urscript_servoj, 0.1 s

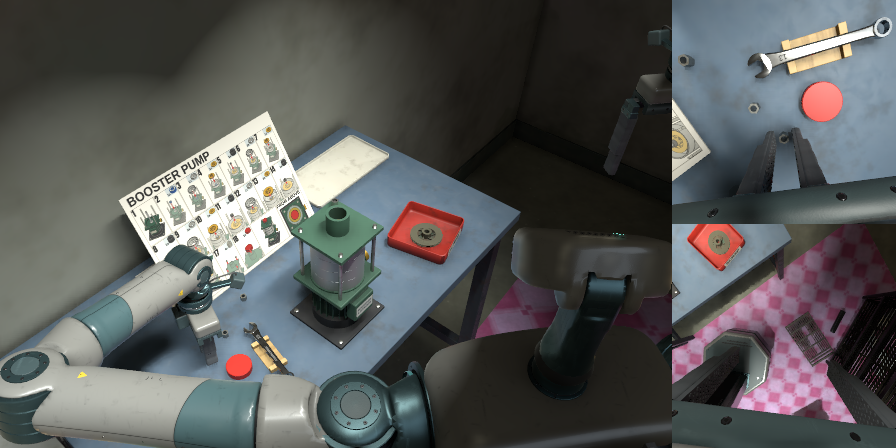R joints 147 55 -114 108 -53 104 -130, 455 -344 419, 1 0 -100, 0 -100 0, 128. L joints 94 80 -108 118 -96 77 -31, 452 475 15, 0 0 -100, -94 -35 0, 24. Torso joints 619. Base. Camera -313 318 1088, 71 -10 -69, -14 -99 0
servoj([2.5717, 0.9647, -1.9882, 1.8772, -0.9319, 1.8191, -2.2660]) # right
rq_move(0) # right
servoj([1.6391, 1.3962, -1.8866, 2.0673, -1.6819, 1.3426, -0.5324]) # left
rq_move(207) # left
set_torso([0.619])
set_base([0.000, 0.000, 0.0000])

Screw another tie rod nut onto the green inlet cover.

servoj([1.6385, 1.3963, -1.8869, 2.0663, -1.6813, 1.3424, -0.5338]) # left
rq_move(255) # left
set_base([0.000, 0.000, -0.0001])
